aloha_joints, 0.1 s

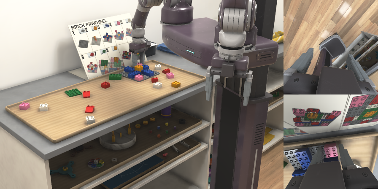R joints 96 78 32 28 1 43 -28, 4 -691 33, 1 0 -100, -93 -36 -1, 44. L joints 49 1 28 141 1 10 -5, 187 335 281, 1 1 -100, 71 -71 0, 94. Torso joints 839. Base. Camera 832 1162 742, -38 -83 -40, -91 42 -1
[0.864, 0.015, 0.488, 2.455, 0.012, 0.174, -0.088, 1.00, 1.684, 1.353, 0.553, 0.485, 0.010, 0.747, -0.493, 0.47, 0.839, 0.000, 0.000, 0.000]

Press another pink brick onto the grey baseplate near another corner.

[0.865, 0.017, 0.488, 2.453, 0.013, 0.173, -0.091, 1.00, 1.684, 1.314, 0.575, 0.507, 0.009, 0.742, -0.493, 0.47, 0.839, 0.000, 0.000, 0.000]
